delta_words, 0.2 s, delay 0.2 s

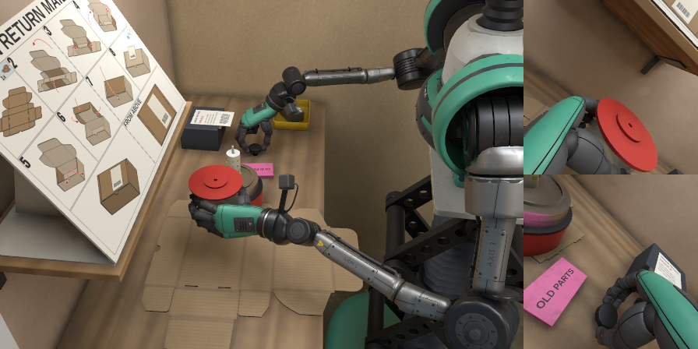R -18 814 1144, 0 100 -1, -100 0 -7, 33, tips 15 22 125, 24 69 126, 6 70 125, -10 40 66, -21 39 60. L -92 687 793, -39 21 90, 92 2 40, 86, tips 15 4 125, 21 -97 126, 4 -97 125, -12 -96 122, -28 -95 107. Base. Camera 839, 0 62 78, 100 0 0

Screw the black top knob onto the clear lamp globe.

R left 1 tipaway 0 close 17t500506499i499494499m500497499l500500499 L right 21 up 72 away 52 tipnear 1 close 15t500486502i500505501m500506500r500502500 B500500500
